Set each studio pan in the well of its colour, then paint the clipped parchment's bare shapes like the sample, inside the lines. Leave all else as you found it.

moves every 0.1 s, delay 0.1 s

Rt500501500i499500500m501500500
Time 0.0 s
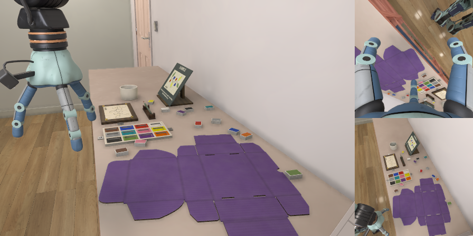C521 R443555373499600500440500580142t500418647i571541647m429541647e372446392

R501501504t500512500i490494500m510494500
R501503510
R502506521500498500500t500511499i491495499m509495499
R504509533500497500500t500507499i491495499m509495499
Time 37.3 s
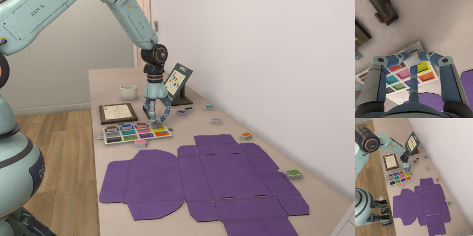C521 R477601505500600500576500435027t500478646i518511646m482511646e435474464

R500503500
R500502500
R500502500
R500501500
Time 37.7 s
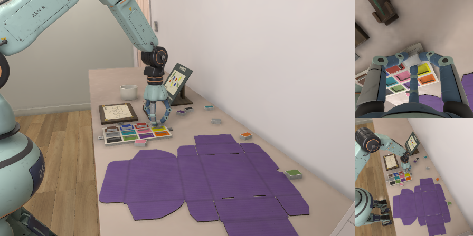C521 R477603505500600500576500435027t500478646i518511646m482511646e435475464

hold
Ri497499500m506494497
hold
hold
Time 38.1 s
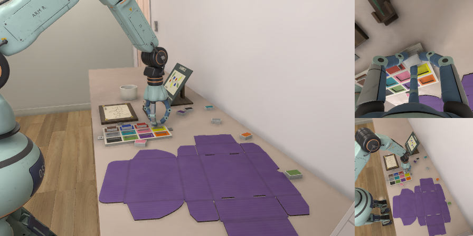C521 R477603505500600500576500435028t500478646i519511646m482511646e435475464

Rt500502499i498499499m503497498
Rt500501500i500500499m501500500
Rt500498500i502501499m498501500
Rt500497500i503502500m497502500
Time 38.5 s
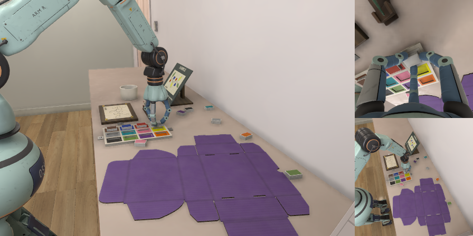C521 R477603505500600500576500435029t500477646i519511646m481511647e435475464

hold
hold
Ri502501500m498501500
Rt500499500
hold
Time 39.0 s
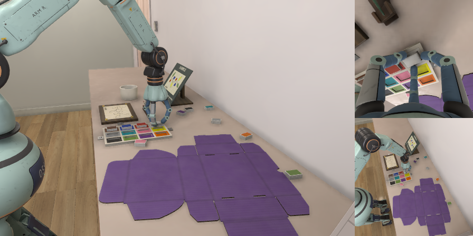C521 R477603505500600500576500435037t500473646i523513646m477513646e435475464

hold
hold
R500494500t500495500i505503500m495503500
R501487502500501500500
R506480509500505500500
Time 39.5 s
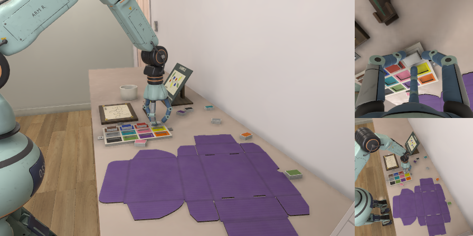C521 R477600506500600500576500435044t500470646i526515646m474515646e435474464

R513478518500510500500t500498500
R519483527500514500500
R523491532500517500500
R524497533500518500500
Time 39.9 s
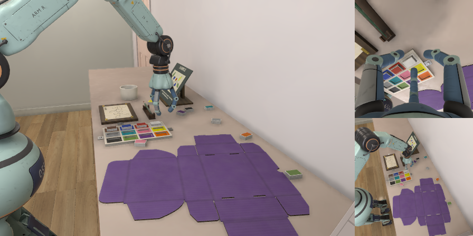C521 R484593516500600500561500421048t500468646i528516646m472516646e436477467

R524499533500518500500
R523501533500518500500
R523503532501517500500
R521506529501513499500
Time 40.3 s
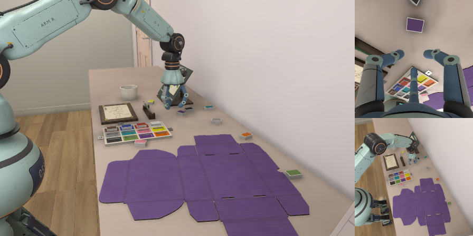C521 R495593530499600500538500408048t500468646i528516646m472516646e440492475

R517509523500509499500
R510510514500505499500
R504508506
R501505502
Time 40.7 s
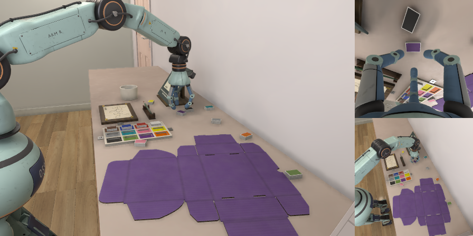C521 R499597537500600499530499405048t500468646i528516646m472516646e443503479

R500503501501500500500
hold
hold
hold
R500505500500499500500t500495500i505502500m495502500
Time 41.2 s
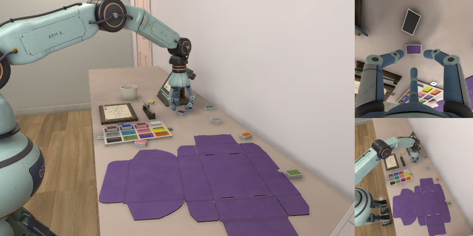C521 R499598537500600500530500405048t500468646i528516646m472516646e443503479

R500510500
R500513500m496502500
R500514500500499500500
R500512500
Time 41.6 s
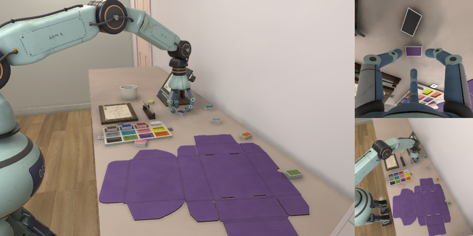C521 R499602537500600500531500405058t500463646i532518646m468518647e443506480

R500507500
hold
hold
hold
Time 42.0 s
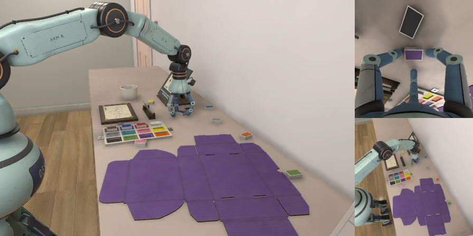C521 R499605537500600500531500405058t500463646i532518646m468518647e444507480

Rt500510500i491495500m504498500
hold
Rt500505500i496498500m504498500
Rm504498500
Rm504498500
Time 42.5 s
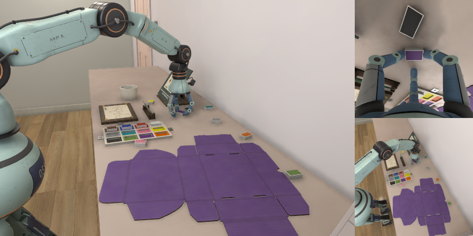C521 R499605537500600500531500405046t500470647i527516646m472516647e444507480

Rm504498500
Rt500503499i496498499m503498499
Rt500506498i493496498m505497498
R500497500t500501500i499499500m501499500
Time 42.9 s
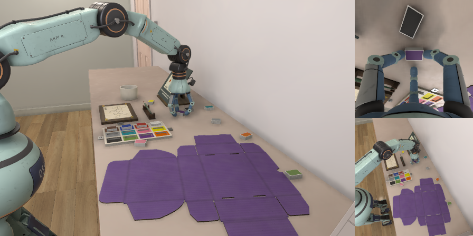C521 R499605537500600500531500405041t500471646i525516646m476514646e444507480

R499491499t500503499i497497499m504497499
R496484493500496500500t500504499i497496499m504498499
R492480483500491500500t500505499i495495499m505497499
R488481472500487500500i495495498
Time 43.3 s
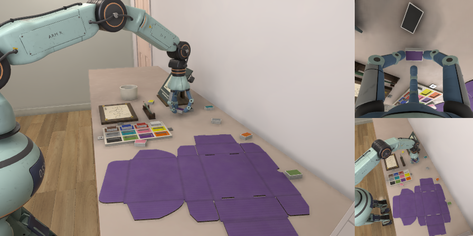C521 R498599534500600500537500407037t500472646i525516646m480511645e442499477

R485486466500483500500
R483491462499481500500
R482494461499482500500
R482496462500482500500
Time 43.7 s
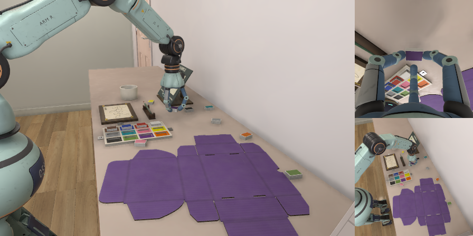C521 R490594518500600500560500420035t500472646i524516646m482510645e438482468

R482498461500481501500i497495499
R482500461499481501500
R482500461499481500500m499501500
R483500462499482500500i497495499
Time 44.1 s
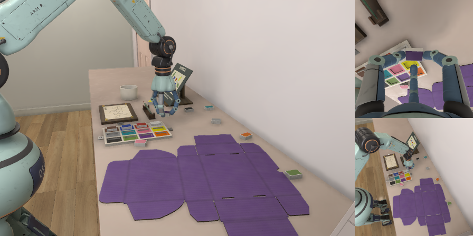C521 R483594501500600501581500441036t500472646i525516646m482510645e435471459

R482501462499481500500
R482502462499481501500t500503499
R483503463499482501500t500504499i497494498
R484506466500484500500i496494498
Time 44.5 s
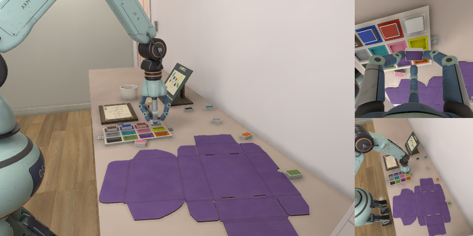C521 R475594484500600500594500466037t500472646i525515646m481511645e432464452

R486508471500488500500m501499500
R489509479499493500500
R495509490
R498507497
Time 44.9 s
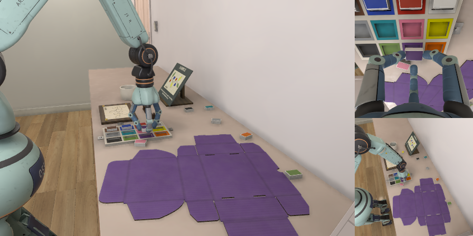C521 R470598475500600500597500477036t500472646i525515646m482510645e431462448

R500504499t500504499i497495498m499501500
R500502500t500503499i497496499
Ri498496499m498501501
hold
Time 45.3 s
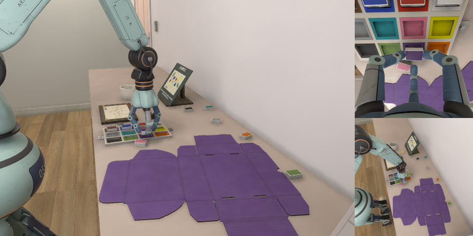C521 R470599475500600500597500477037t500472647i525515646m481511645e432463449

Rt500504499i496495498m501500500
hold
Rm501500499
Ri497495499
R500502500500499500500
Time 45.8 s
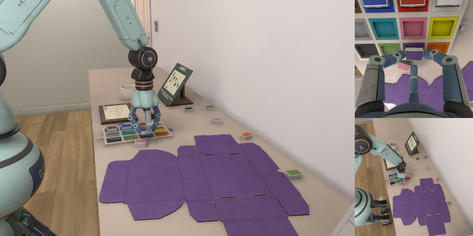C521 R470599475500600500597500477036t500472647i525515646m482511645e432463449

R500505500500498500500
R500506500500498500500
R500505500
R500504500
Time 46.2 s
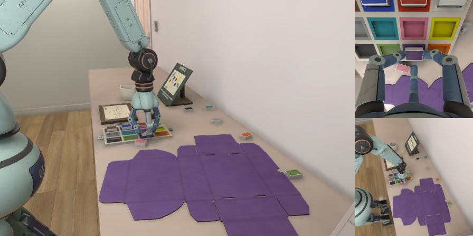C521 R470601475500600500598500479037t500472647i526515647m482511644e433464450

R500504500
hold
R500501500
hold
